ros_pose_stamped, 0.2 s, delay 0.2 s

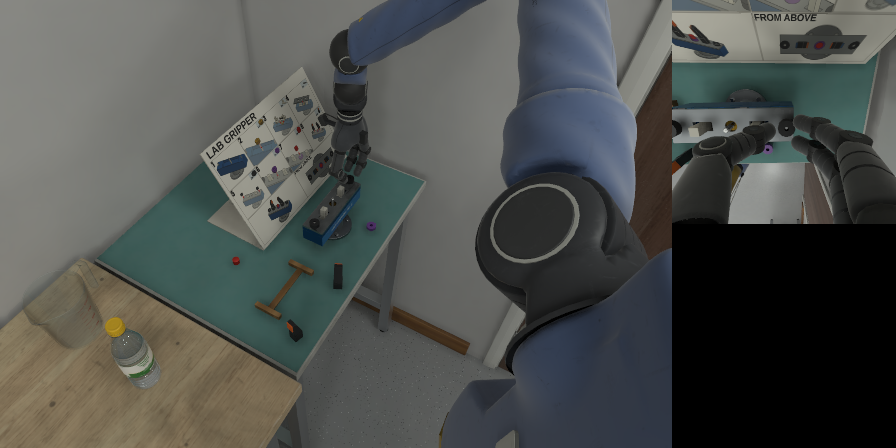R 228 -915 128, 0 0 -100, -61 -79 0, 21, tips 0 -23 177, 15 21 178, -15 21 178. Base. Camera 313 60 1071, -4 -65 -76, -100 5 0
pose: {position: {x: 0.2284, y: -0.9154, z: 0.1285}, orientation: {x: 0.947, y: -0.322, z: -0.001, w: 0.002}}
gripper: {position: 0.0211}
thumb: {thumb_x: 0.0000, thumb_y: -0.0225, thumb_z: 0.1769}
index: {index_x: 0.0152, index_y: 0.0211, index_z: 0.1781}
middle: {middle_x: -0.0152, middle_y: 0.0210, middle_z: 0.1777}
base: {forward: 0.0000, left: 0.0000, turn_left: 0.000}

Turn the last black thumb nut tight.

pose: {position: {x: 0.2291, y: -0.9158, z: 0.1169}, orientation: {x: 0.873, y: -0.488, z: -0.003, w: 0.001}}
gripper: {position: 0.0096}
thumb: {thumb_x: 0.0000, thumb_y: -0.0141, thumb_z: 0.1769}
index: {index_x: 0.0152, index_y: 0.0141, index_z: 0.1782}
middle: {middle_x: -0.0152, middle_y: 0.0206, middle_z: 0.1777}
base: {forward: 0.0000, left: 0.0001, turn_left: 0.000}
